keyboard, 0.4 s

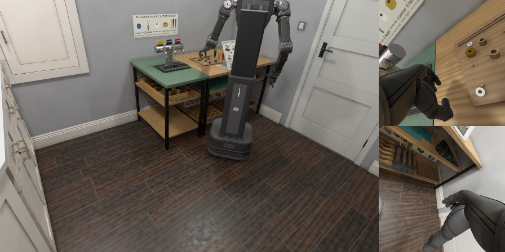R 841 794 2000, 16 98 -11, 11 10 99, 81, tips 13 -10 103, 18 89 104, 3 90 105, -10 90 102, -24 88 86. L 173 664 2376, -2 100 1, 82 2 -57, 19, tips 13 -17 90, 14 -61 91, 5 -37 62, -9 -34 56, -18 -33 50. Base. Camera 1515, 3 55 84, 100 -5 0

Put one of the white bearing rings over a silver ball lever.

L> d27 f33 w25
